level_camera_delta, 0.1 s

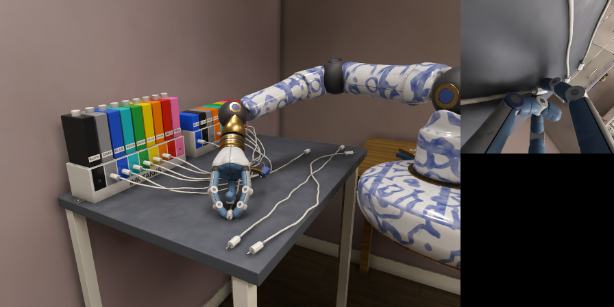R -12 343 650, -5 68 -73, -5 -73 -68, 18, tips 0 24 113, 12 7 148, -12 7 148. Base. Camera 352, -1 31 95, 100 4 0

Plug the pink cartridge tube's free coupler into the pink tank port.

R500503500501500500485t500500500i489494495m511494495 B500500500
